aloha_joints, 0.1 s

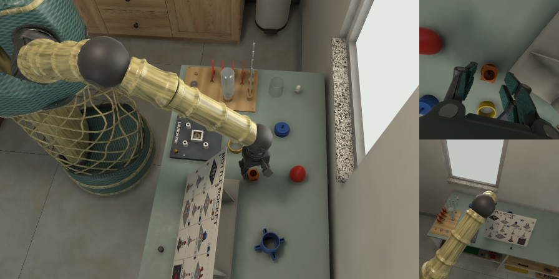R joints 136 35 -8 86 -26 -46 76, 739 -624 68, 0 0 -100, -100 -3 0, 58. Torso joints 594. Base. Camera 576 -1101 1236, 2 47 -88, 99 -16 -6
[2.379, 0.617, -0.146, 1.503, -0.457, -0.794, 1.320, 0.52, 0.594, 0.000, 0.000, 0.000]

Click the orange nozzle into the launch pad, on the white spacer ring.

[2.360, 0.619, -0.143, 1.501, -0.455, -0.777, 1.317, 0.52, 0.594, 0.000, 0.000, 0.000]
